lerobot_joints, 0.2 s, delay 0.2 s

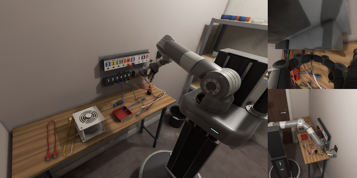R joints 95 78 -49 70 -45 -106 -121, -111 -685 987, 63 -41 -66, -72 1 -69, 5, tips 0 -17 158, 30 126 155, 0 11 161, -30 126 156. Torso joints 919. Base. Camera 655 163 1562, -52 -66 -55, -81 58 7
{"j1.pos": 94.6, "j2.pos": 77.6, "j3.pos": -48.9, "j4.pos": 70.5, "j5.pos": -44.7, "j6.pos": -106.1, "j7.pos": -121.1, "grip.pos": 3, "thumb_x.pos": 0.0, "thumb_y.pos": -16.6, "thumb_z.pos": 158.1, "index_x.pos": 30.3, "index_y.pos": 126.4, "index_z.pos": 155.1, "middle_x.pos": 0.0, "middle_y.pos": 11.3, "middle_z.pos": 161.3, "ring_x.pos": -30.3, "ring_y.pos": 126.1, "ring_z.pos": 155.7, "t1.pos": 918.6, "forward.pos": 0.0, "left.pos": 0.0, "turn_left.pos": 0.0}

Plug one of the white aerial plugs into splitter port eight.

{"j1.pos": 94.7, "j2.pos": 78.0, "j3.pos": -48.9, "j4.pos": 69.2, "j5.pos": -44.7, "j6.pos": -105.6, "j7.pos": -120.5, "grip.pos": 0, "thumb_x.pos": 0.0, "thumb_y.pos": -6.5, "thumb_z.pos": 152.1, "index_x.pos": 30.3, "index_y.pos": 126.5, "index_z.pos": 155.0, "middle_x.pos": 0.0, "middle_y.pos": -5.4, "middle_z.pos": 151.5, "ring_x.pos": -30.3, "ring_y.pos": 126.0, "ring_z.pos": 155.8, "t1.pos": 918.6, "forward.pos": 0.0, "left.pos": 0.0, "turn_left.pos": 0.0}
